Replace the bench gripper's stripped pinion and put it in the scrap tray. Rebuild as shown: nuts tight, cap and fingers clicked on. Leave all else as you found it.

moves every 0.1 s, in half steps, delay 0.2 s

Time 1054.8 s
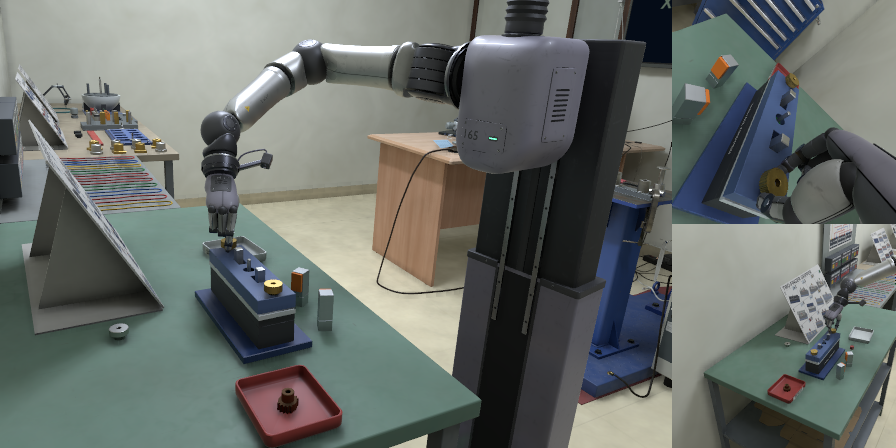C518 R458585473500600500512500401012t513523604i512556606m506538553r491536547e488511553

hold
R503500501501498502500t502511497i502485495
R503500501501494502500t501504499i501495499
R503500501501490502500t500499500i500501500
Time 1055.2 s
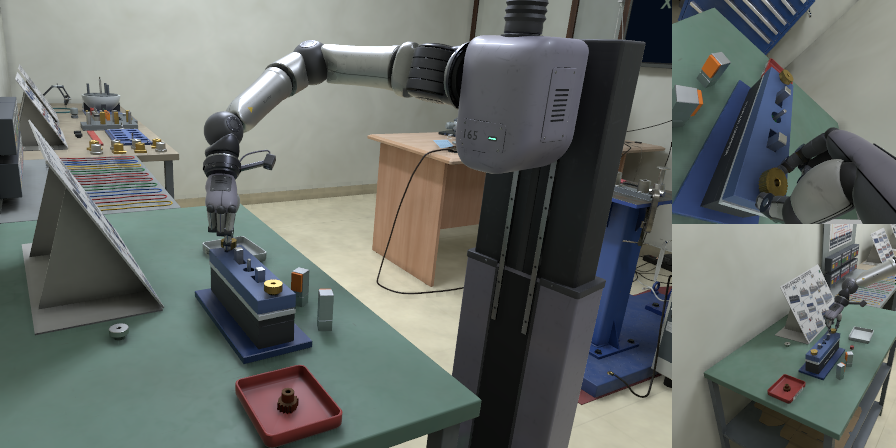C518 R458585473501600500511500401012t513522604i512556606m506538553r491536547e489511553

R502500504499478503500t500498500i500502500
R501500502501442502500t500497500i500503500
R500500500501404502500t500495500i500503500
R501500497500374500500t500496500i501504499m500499504r500499503
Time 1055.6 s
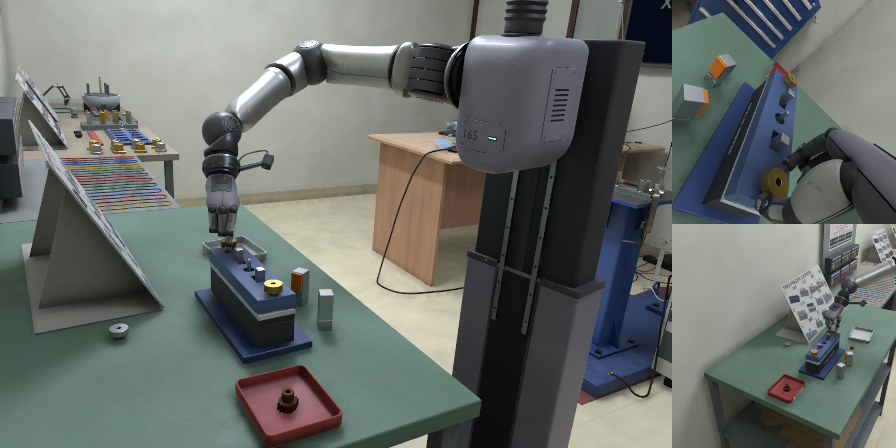C518 R458586474500600500521500402016t513521604i512560606m506538553r491536547e488512552

R501498497497360499500m500499506r501498505
R503496497497356499500i501501499m500499506r501498506
R503496497497354499500i500499500m499500505r500499505
R503496497500354500500
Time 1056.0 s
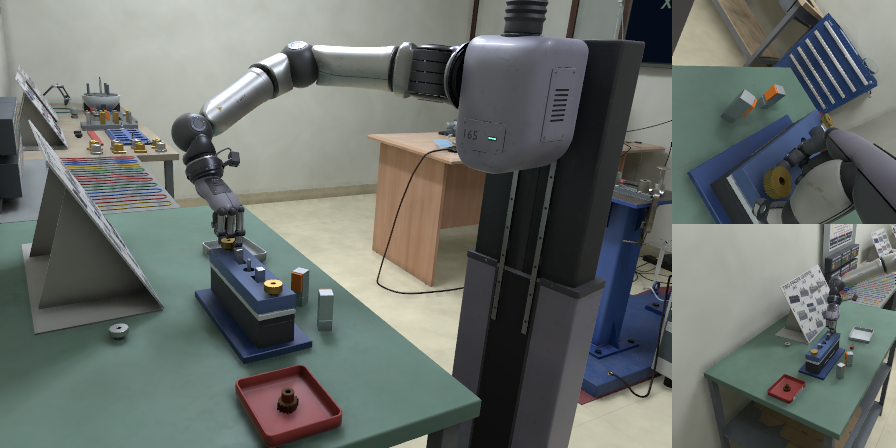C518 R458586474500600500585500447020t513517604i513563605m506536559r492534552e481513537

R504496498500352500500m500500502r500500502
R502496499503352501500
R502498499503352501500m500500501
R500498500503354501500
